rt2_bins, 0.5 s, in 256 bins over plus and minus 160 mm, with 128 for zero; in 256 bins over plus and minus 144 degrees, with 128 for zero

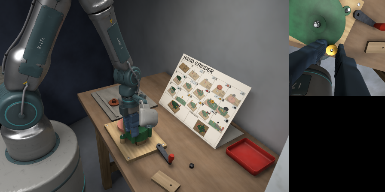R 349 -182 110, -3 -13 -99, -28 -95 14, 23. Base. Camera -213 -674 759, 66 52 -54, 62 -78 1

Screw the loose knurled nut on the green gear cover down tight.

0 122 133 128 128 128 84 228 128 128 128
